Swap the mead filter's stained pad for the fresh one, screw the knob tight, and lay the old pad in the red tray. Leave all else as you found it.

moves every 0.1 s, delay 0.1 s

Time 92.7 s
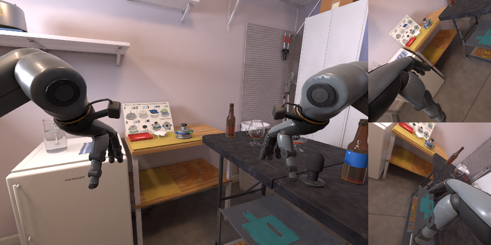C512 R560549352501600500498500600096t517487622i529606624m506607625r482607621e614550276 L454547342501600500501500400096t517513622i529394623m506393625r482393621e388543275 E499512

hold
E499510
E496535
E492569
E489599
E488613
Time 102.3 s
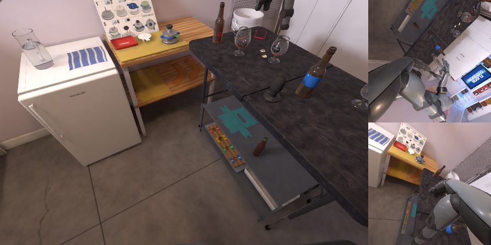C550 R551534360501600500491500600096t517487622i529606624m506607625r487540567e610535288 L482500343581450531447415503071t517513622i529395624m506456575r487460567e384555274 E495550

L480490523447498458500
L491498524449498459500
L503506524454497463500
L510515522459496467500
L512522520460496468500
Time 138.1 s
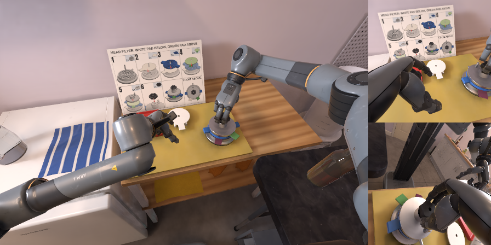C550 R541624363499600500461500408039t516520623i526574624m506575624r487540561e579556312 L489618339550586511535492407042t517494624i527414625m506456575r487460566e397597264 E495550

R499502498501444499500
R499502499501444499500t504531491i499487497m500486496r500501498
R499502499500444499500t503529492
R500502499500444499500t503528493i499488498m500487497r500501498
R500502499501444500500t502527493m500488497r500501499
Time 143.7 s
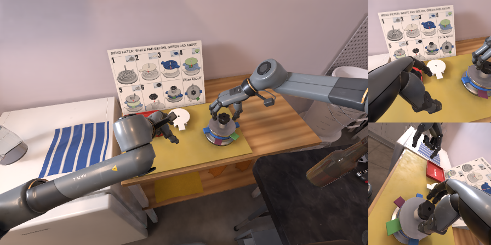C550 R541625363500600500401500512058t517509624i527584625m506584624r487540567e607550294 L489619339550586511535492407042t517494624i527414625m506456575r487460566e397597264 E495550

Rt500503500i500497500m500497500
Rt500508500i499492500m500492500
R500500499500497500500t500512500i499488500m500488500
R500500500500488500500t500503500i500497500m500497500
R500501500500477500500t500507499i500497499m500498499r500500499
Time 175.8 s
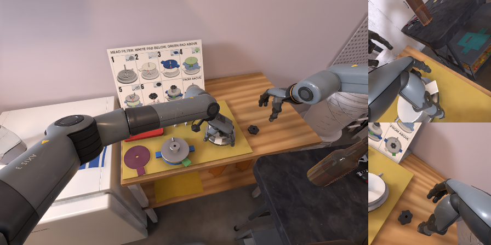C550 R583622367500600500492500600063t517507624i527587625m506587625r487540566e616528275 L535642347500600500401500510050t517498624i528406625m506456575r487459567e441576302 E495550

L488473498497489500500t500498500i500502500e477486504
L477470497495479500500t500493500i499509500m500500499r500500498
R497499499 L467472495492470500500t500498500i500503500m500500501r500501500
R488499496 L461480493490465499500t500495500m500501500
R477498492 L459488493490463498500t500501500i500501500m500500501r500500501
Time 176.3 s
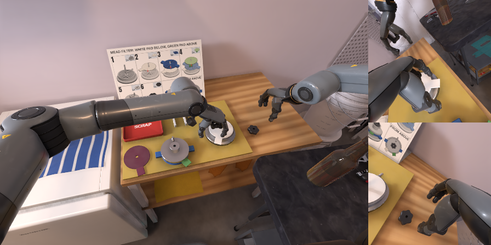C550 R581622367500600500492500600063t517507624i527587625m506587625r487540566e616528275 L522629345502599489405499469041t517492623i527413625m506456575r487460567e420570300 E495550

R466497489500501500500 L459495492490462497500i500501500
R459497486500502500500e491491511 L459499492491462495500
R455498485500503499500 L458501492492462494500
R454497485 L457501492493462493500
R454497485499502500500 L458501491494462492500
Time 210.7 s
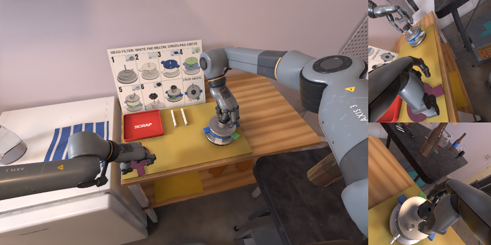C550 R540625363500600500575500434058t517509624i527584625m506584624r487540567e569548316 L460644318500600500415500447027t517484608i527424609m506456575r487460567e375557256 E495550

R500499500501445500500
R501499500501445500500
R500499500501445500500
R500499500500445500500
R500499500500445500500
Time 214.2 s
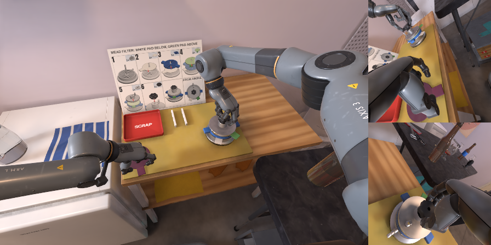C550 R540625363500600500539500408039t516519623i526575625m506574624r487542557e569553316 L460644318500600500415500447027t517484608i527424609m506456575r487460567e375557256 E495550

R503501500500557500500t504522495i499488498
R503501499499557500500t504524494m500490497e527509492
R503500499499556500500
R502500499499556500500
R502500499500557501500t505525494i499487497
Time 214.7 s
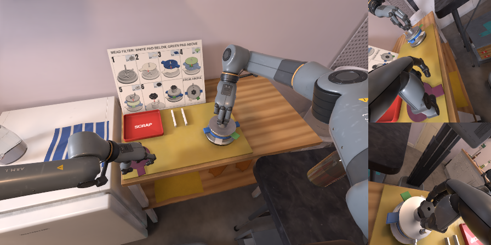C550 R540625363501600501449501414039t516519623i526575625m506573624r486543557e584557310 L460644318500600500415500447027t517484608i527424609m506456575r487460567e375557256 E495550

R502499499500556501500
R502499498499556501500
R502499498499556501500
R501499498500554501500
R501498498500546501500
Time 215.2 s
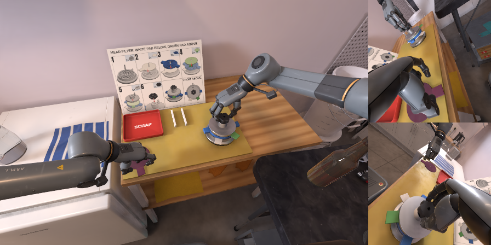C550 R540625363501600500401501511039t517519623i526575625m506573624r486543557e607553293 L460644318500600500415500447027t517484608i527424609m506456575r487460567e375557256 E495550

R500498498500534501500t504526493i499486497m500489497
R500498499500519501500
hold
R499498499
hold
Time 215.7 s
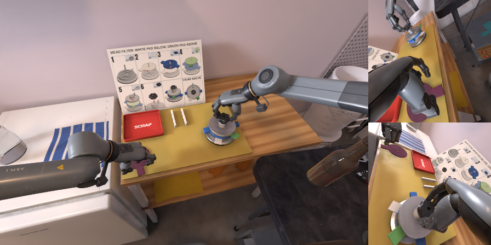C550 R541625363500600500409500542039t517519623i526576625m506574624r486543557e610549289 L460644318500600500415500447027t517484608i527424609m506456575r487460567e375557256 E495550

Rt503520496i499489498m500491498
R499499499t501507499i500496499m500497499
R499499499500498500500t500499500i500501500m500501500
R499500499500487500500t500499500i500501500
R500500499500475500500t500499500i500502500m500502500
R500501499500461500500t500499500i500502500m500502500
R500501500500450500500t500494500i501506500m500506500r500499502
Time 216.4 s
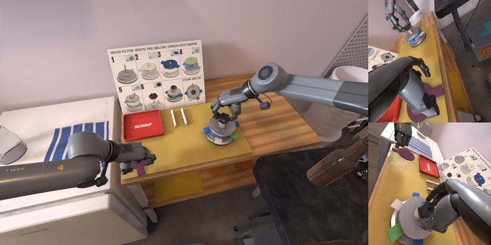C550 R541625363500600500401500516044t517517624i526578625m506576625r486543557e606554294 L460644318500600500415500447027t517484608i527424609m506456575r487460567e375557256 E495550

R500501500500446500500t500491500i501507500m500509500r500499505e463511533
R500501500500445500500t500493500i500504500m500506500r500499505
R499500500500445500500t500497500r500499506
R499500500500445499500r500499505
R500500499501445499500r500499504
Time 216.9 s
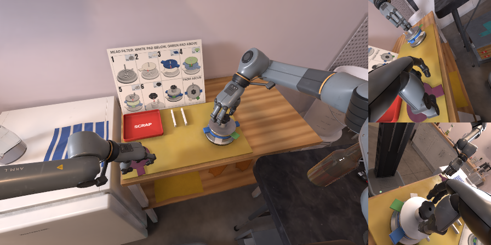C550 R540625363499600500443499418059t517509624i527584625m506584625r487541564e584558310 L460643318500600500415500447027t517484608i527424609m506456575r487460567e375557256 E495550

R500500500501444499500
R501500500501444499500r500500501
R500500500501444499500r500500501
R500499500501444499500
R501499501501444499500
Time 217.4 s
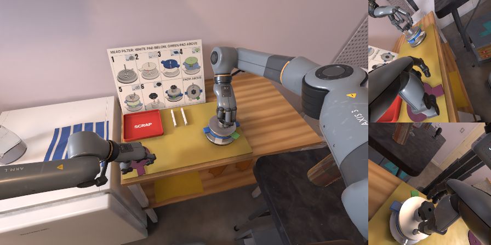C550 R540625363498600500543500409058t517509624i527584625m506584625r487540567e569553315 L460644318500600500415500447027t517484608i527424609m506456575r487460567e375557256 E495550

R501500501501445499500
R501500501501445499500e507472497
R501499500501445500500
R500499500501445500500
R500499500501445500500
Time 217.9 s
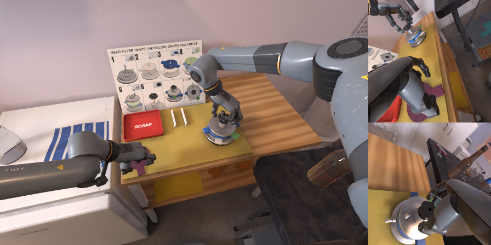C550 R541625363500600500598500481058t517509624i527584625m506584625r487540567e573539314 L460644318500600500415500447027t517484608i527424609m506456575r487460567e375557256 E495550

R500499500501445500500
R501499500501445500500
R500499500500445501500
R500499500500446501500e532483478
R501499500500445500500
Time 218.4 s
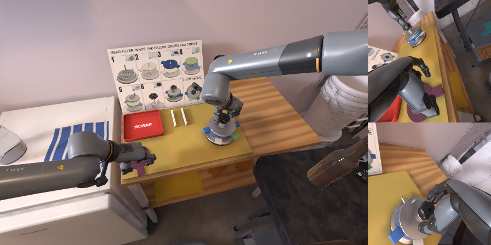C550 R540625363500600500566500575058t517509624i527584625m506584625r487540567e589529305 L460644318500600500415500447027t517484608i527424609m506456575r487460567e375557256 E495550

R500499500500445500500
R501499500500447501500
R502500500500456502500
R501500501500467502500
R501499502501483501500
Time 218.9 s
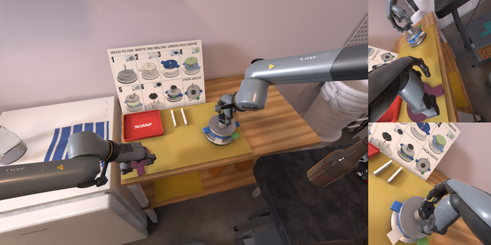C550 R540625363501600499478501598058t517509624i527584625m506584625r487540567e602527294 L460644318500600500415500447027t517484608i527424609m506456575r487460567e375557256 E495550

R501499502501495501500
hold
hold
Rt500503500i500497500m500497500
R500500501499503500500t500508500i499492500m500492500
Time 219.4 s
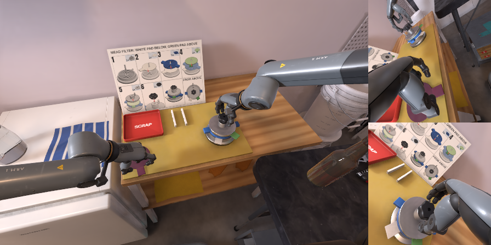C550 R541625363500600500469500595057t517509624i527583625m506584625r487540567e603527293 L460644318500600500415500447027t517484608i527424609m506456575r487460567e375557256 E495550

R500501500499513500500t500512500i499488500m500488500
R500500500500526500500t500507500i499494500m500493500e490497509
R499500500500540500500t501506499m500498499r500500499
R499500500500550499500t502517496i499492498m500494497r500500497
R499500500500555499500t504529492i499486497m500489496
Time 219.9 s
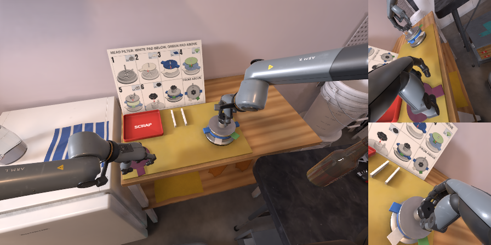C550 R541626363499600499524501597040t516518623i526576625m506575624r487540566e596528300 L460644318500600500415500447027t517484608i527424609m506456575r487460567e375557257 E495550

R499500501500556499500t504529492i499485497m500488496r500500497e463508527
R499499501500556499500t504532491i499482496m500485496r500500497
R500499501500556499500r500500497
R500500501499556499500t505531491r500500497
R500500501499556499500t506530491i499484496m500487496r500500497
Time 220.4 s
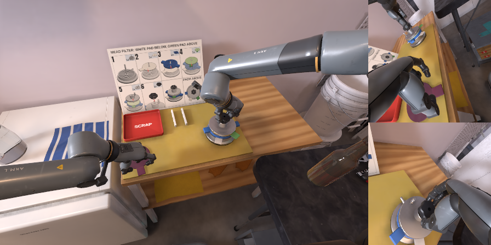C550 R541625363499600500596500528038t514519623i526574624m506573624r487540561e579535312 L460643318500600500415500447027t517484608i527424609m506456575r487460567e375557256 E495550

R500500501499556499500t506528493i499485497m500488497
R500500500499556499500t506526493i499486497m500489497r500501498
R501501500500556500500t506525494i499487497r500501498
R501501500500556500500t505524494m500490497
R501501500499556500500t504523495i499487498m500491497r500501499
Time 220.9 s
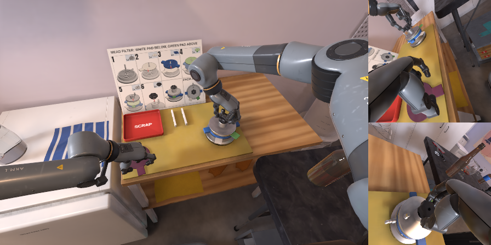C550 R540625363500600500572500431039t516519623i526575624m506573624r487541557e569548316 L460644318500600500415500447027t517484608i527424609m506456575r487460567e375557256 E495550

R502501500499556500500t504522495
R502501500499556499500r500502499
R502501500499556499500
R502500499500556500500e530508490
R502500499500556500500
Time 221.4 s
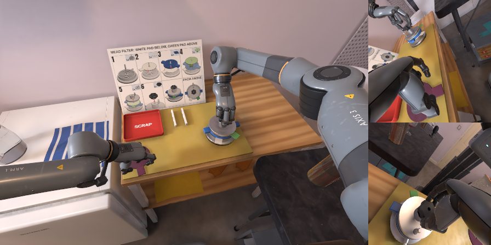C550 R540625363501600501477501403039t516519623i526575625m506573624r486543556e576557313 L460644318500600500415500447027t517484608i527424609m506456575r487460567e375557256 E495550

R502500499499556501500
R502500499500557501500t504524495
R502499499500556500500
R502499499499556501500
R502499499500556501500
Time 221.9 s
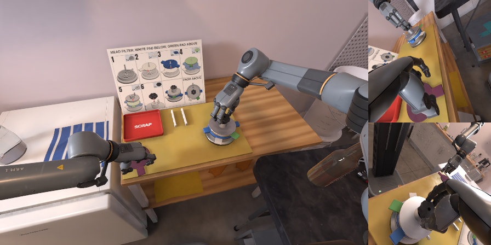C550 R540625363501600500404501471039t516519623i526575625m506573624r486543556e599557300 L460644318500600500415500447027t517484608i527424609m506456575r487460567e375557256 E495550

R501499499500554501500
R501498499500546501500e524480476
R500498499500534501500
R500498499500519501500
R500498499501507501500
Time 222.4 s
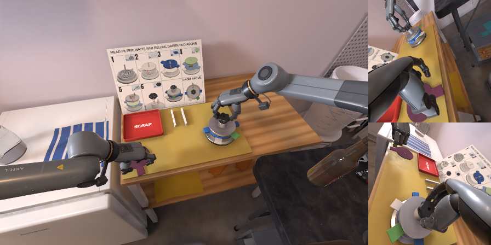C550 R541625363501600499408501540039t515519623i526575625m506574624r486543556e610549290 L460644318500600500415500447027t517484608i527424609m506456575r487460567e375557256 E495550

Rt506522495
hold
Rt504517497i499490498m500492498
R500499499500500500500t501506499i500497499m500497499
R500499499500498500500t499500500i500501500m500501500
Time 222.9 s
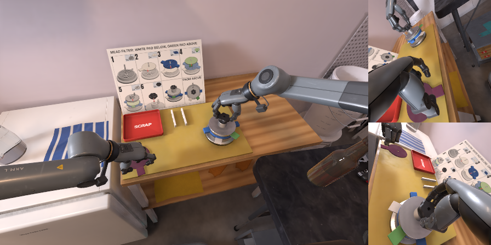C550 R541625363500600500409500542039t516519624i526575625m506574624r486543556e611549289 L460644318500600500415500447027t517484608i527424609m506456575r487460567e375557256 E495550

R500499499500488500500t500499500i500501500m500501500
R500500500500477500500t500498500i500502500m500502500
R500501500500464500500t500498500i500502500m500502500
R500501500500454500500t500494500i500505500m500506500r500499502
R500501500500449500500t501492500i501506500m500510500r500498505
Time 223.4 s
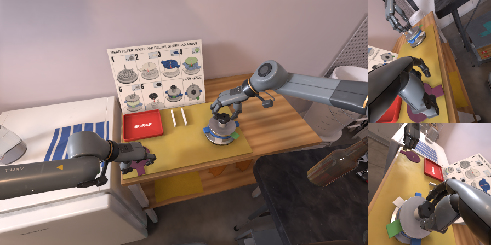C550 R541625363500600500400500500046t515516624i526579625m506577624r486543556e604555296 L460643318500600500415500447027t517484608i527424609m506456575r487460567e375557256 E495550

R499500500500448500500t501494500m500507500r500497506
R499500499500448500500m500502500r500498507
R499500499500449500500m500499500r500499505
R500500500500449499500r500500504
R500500500501448499500
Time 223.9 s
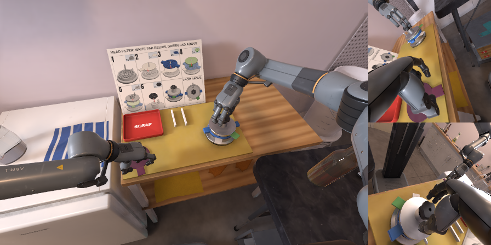C550 R541625363499600500451499413059t516509624i527584625m506584624r487540566e582559311 L460644318500600500415500447027t517484608i527424609m506456575r487460567e375557256 E495550

R500500500501448499500
R500500500501450499500
R500500500501458499500
R500500501501468499500
R501500501500482499500
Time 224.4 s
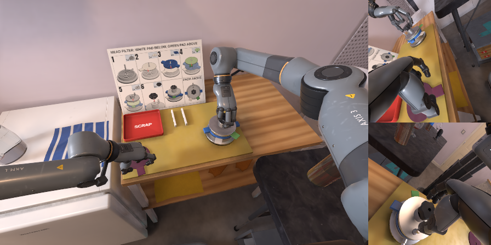C550 R540625363499600500526500403059t516509624i527584625m506584624r487540567e569554315 L460644318500600500415500447027t517484608i527424609m506456575r487460567e375557256 E495550

R501500500
hold
hold
R500500500501501499500t500503500i500498500m500497500
R500500500501503500500t500509500i499493500m500492500
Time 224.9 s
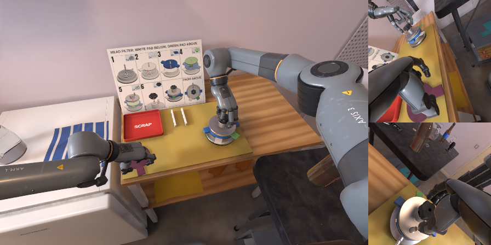C550 R540625363500600500536500407059t516509624i527584625m506584624r487540567e568554315 L460644318500600500415500447027t517484608i527424609m506456575r487460567e375557256 E495550

R500500500500512500500t500512500i499489500m500488500
R501500500500522500500t500511500i499489500m500490500
R501500500500534500500t501504499i500499499m500499499
R501500500500544500500t503513498i500496499m500497499r500500497
R501500500499549500500t504523495i499492498m500492497e528505489
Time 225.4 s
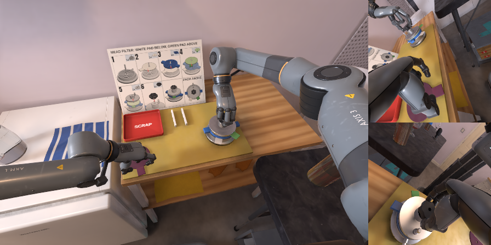C550 R540625363500600501487501401042t515517623i526576624m506575624r487540566e574558314 L460644318500600500415500447027t517484608i527424609m506456575r487460567e375557256 E495550

R502499499499550500500t505524495i499490498m500490497r500500497
R501499499500550500500t505526494i499486498m500487497r500500497
R501499499500550500500t506526494r500500497
R501498499500550500500t507526494r500500497
R501498500500548501500t509526494i499487497m500487496r500500497
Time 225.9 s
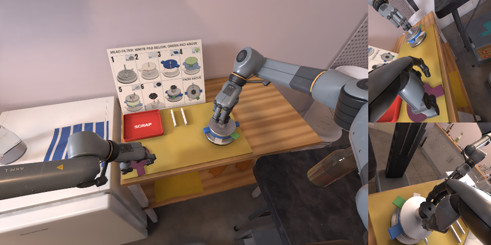C550 R540626363501600500418501442039t512519623i526575625m506574624r487540561e594558304 L460644318500600500415500447027t517484608i527424609m506456575r487460567e375557256 E495550

R500498501500541501500
R501498500500531501500t511524494r500501498
R501498499500519501500t513523495i499489498m500489497r500501498
Rt514521496m500491498
Rt514520496m500492498r500501499
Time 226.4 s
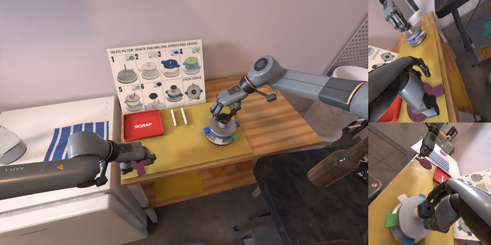C550 R540626363500600499400500494037t510520623i526575625m506572624r487541558e604556296 L460644318500600500415500447027t517484608i527424609m506456575r487460567e375557256 E495550

Rt515519496i499489498
R501498497500502499500t515517497i499491499m500493498r500501499
R501498497500508499500i499490498m500494498
R501499497500516500500t514517497
R501499495500524500500
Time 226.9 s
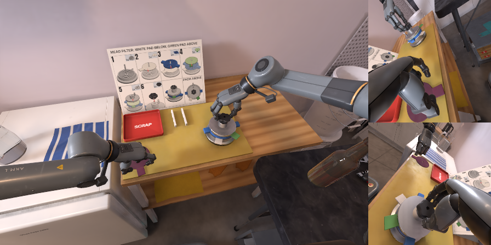C550 R541625364500600500400500505037t514520623i526576625m506571624r486542556e606555294 L460644318500600500415500447027t517484608i527424609m506456575r487460567e375557255 E495550

R500499494500528500500
R499499493500526500500t513518496i498488498
R498498493500520500500
R498499495500511500500t509521495i498486498m500493498
Rt509523494i498485497m500491497
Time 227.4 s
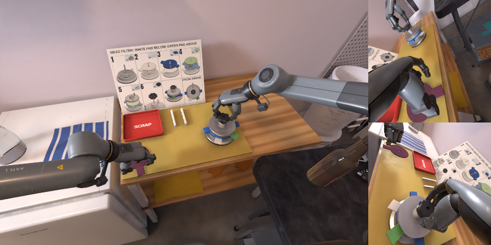C550 R541625364500600501409500541038t516520623i526576625m506572624r486542556e611550289 L460644318500600500415500447027t517484608i527424609m506456575r487460567e375557256 E495550

Rt510524494m500490497
hold
Rt508518496i499489498m500493498
Rt503506499i500496499m500498499
R498499497499499500500t500499500i500501500m500501500
R499499497499489500500t501499500i500502500m500501500
R499500497500477500500t501499500i500502500m500502500
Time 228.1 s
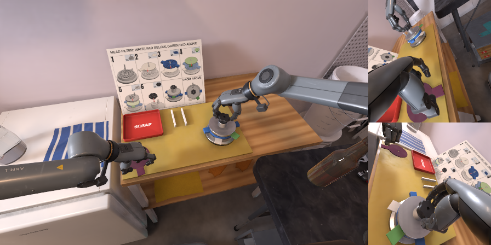C550 R541625364500600500406500535042t515518623i526578625m506574624r486542556e610551290 L460644318500600500415500447027t517484608i527424609m506456575r487460567e375557256 E495550

R499501497500464500500t501498500i500502500m500502500
R499501499500454500500t501494500i500505500m500505500r500499502
R499501500500449500500t501492500i501507500m500509500r500499505
R499500500500448500500i500505500m500509500r500499505
R500500500500449500500i500501500m500504500r500499506
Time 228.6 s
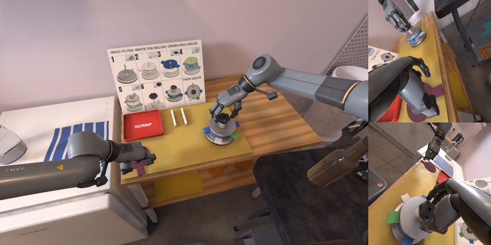C550 R541626363500600500407500463055t516511623i527584625m506582624r487541560e596558303 L460644318500600500415500447027t517484608i527424609m506456575r487460567e375557256 E495550

R500500499500451500500r500499505
R499500499500458499500r500499504
R499500500501469499500r500500503
R500500500501483499500
R501500500
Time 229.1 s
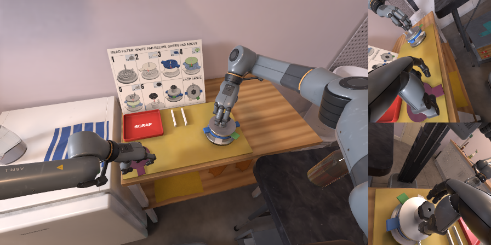C550 R540625363499600500457500409059t516509623i527584625m506584624r487540566e580559311 L460644318500600500415500447027t517484608i527424609m506456575r487460567e375557256 E495550

hold
hold
Rt501504500i500497500m500497500
R500500500500501500500t501509500i499492500m500492500
Rt500513500i499488500m500488500
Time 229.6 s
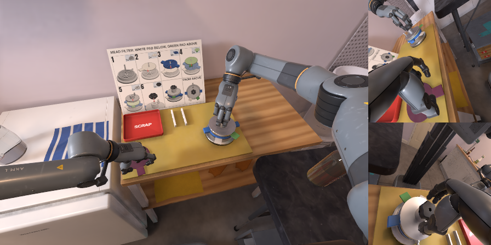C550 R541625363500600500459500409055t517511623i527582625m506583624r487541567e580559312 L460644318500600500415500447027t517484608i527424609m506456575r487460567e375557256 E495550

R500500500500502500500t500511500i499488500m500488500
R500500500500508500500t500498500i499494500m500495500
R500500500500516500500t501505499i500497499m500498499
R500500501500525500500t502519496i499492498m500493497r500500497e520498491
R500499502500532500500t503531492i499487496m500487495
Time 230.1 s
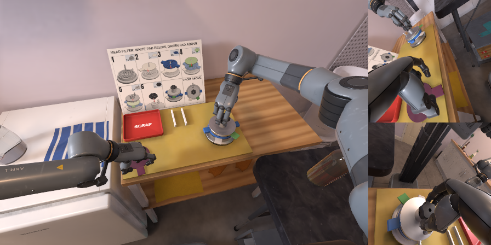C550 R541625363500600500444500417041t516516623i526574625m506575625r487541567e585559310 L460644318500600500415500447027t517484608i527424609m506456575r487460567e375557257 E495550

R500499501500530500500t505532491i499484496m500486495r500500497
R500499500500523500500t507532491i498481495m500484495r500500497
R499498501500513501500t511532491r500500497
Rt513532491i499483496r500500497
Rt515533491r500500497
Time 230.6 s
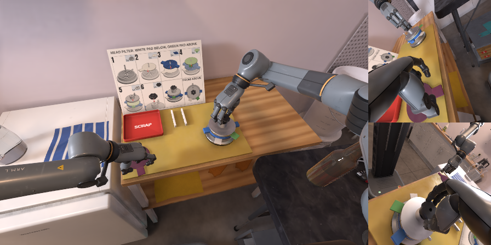C550 R540626363500600500417500444038t509519623i526573624m506574624r487541561e593559305 L460644318500600500415500447027t517484608i527424609m506456575r487460567e375557257 E495550

hold
R500499501500502500500t511525495i499487498m500488497 L500501500
R500499501t503509499i500495499m500496499r500500501 L499507500
R500499501500503500500t499500500i500500499m500501500 L498514501
Rt499499500i500501500m500501500 L498519501500501500500
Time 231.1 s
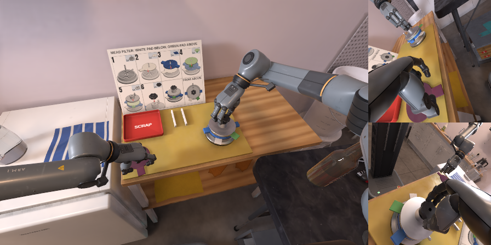C550 R541626363500600500417500445040t510518623i526574625m506575624r487541560e593559305 L459647319500600500415500447027t517484608i527424609m506456575r487460567e376559257 E495550

R500498501501503500500t500498500i500501500m500502500 L500521501
R500494500t500498500i500502500m500502500 L499517500
R501489500t501494500i500505500m500506500r500500501 L500510500
R501480500500499500500t504490500i501511500m500510500r500500504 L500504499
R503472499499497500500t505487500i501515500m500515500r500500505
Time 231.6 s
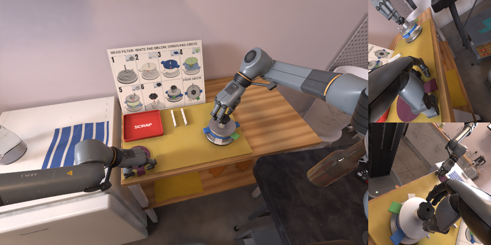C550 R541622363500600501415500447050t510513623i526579625m506580624r487541561e595556304 L459654319500600500415500448027t517484608i527424608m506456575r487460567e377564258 E495550

R509468498499494500500t505485500i502516500m500516500r500500504
R515467497500490500500i501510500m500510500r500500503 Lt501500500
R519467496500486500500t502494500m500504500
R519468496500485500500 Li500499501
R516474497499488500500
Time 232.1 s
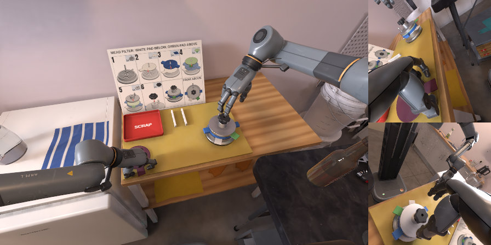C550 R547605362500600500426500433083t516497623i528597625m506597625r487540566e596548303 L459654319500600500415500448027t517484608i527424608m506456575r487460567e376564258 E495550

R511482498499492499500
R505492499500496499500 Lt500499500
hold
R500500500 Li500499502
hold
Lt500497500i500502501
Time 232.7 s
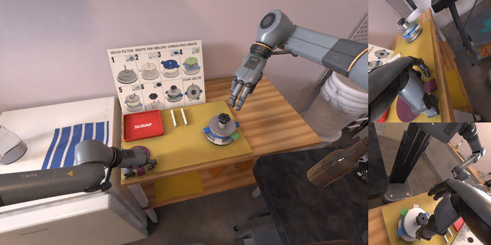C550 R551598361500600500433500426083t516497623i528597625m506597625r487540566e596546303 L459654319500600500415500448026t518483608i527425609m506456575r487460567e377564258 E495550

Lt500491500i499507500
Lt500488500i499512500
Li499512500
Lt500494500i499510500
Lt500504500i500501500
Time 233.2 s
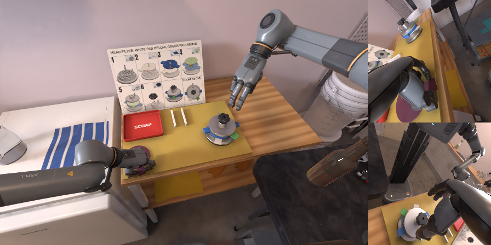C550 R551598361500600500433500426083t516497623i528597625m506597625r487540566e596546303 L459654319500600500415500448012t517473608i526434609m506456575r487460567e376564258 E495550

Lt500503498i500503498m500500499r500500498
Lm500500497r500500497
L499501500t501498499i500504499
L499498500m500500497r500500497
L499494500
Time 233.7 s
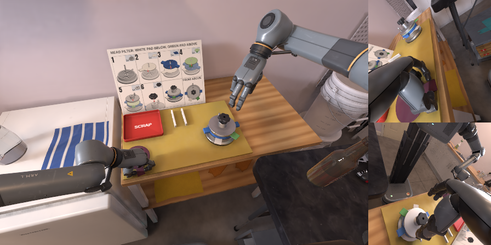C550 R551598361500600500433500426083t516497623i528597625m506597625r487540566e596546303 L459654319500600500415500448013t518475607i526436609m506456572r487460564e377564258 E495550

L500486501t500497499i500505499m500500498
L501478504500498500500t500496499i500506498
L502475514500492500500i499507498m500500498r500499499
L503476525500485500500t500495498i499508497m500500498r500499498
L503480536500478500500
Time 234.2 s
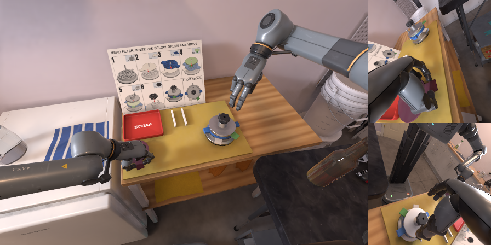C550 R551598361500600500433500426083t516497623i528597625m506597625r487540566e596546303 L460643325500600500422500438012t517474608i525436610m506456569r487459561e376561258 E495550

L504485544500474500500t500493497i499508496m500500498r500499498e510517517
L505489548501473500500e514520522
L505493548501472500500t501492496i499510495m500500498r500499498e518524524
L505497548501472500500e522526526
L505500547501472501500t501491496m500500498r500500498e526524528
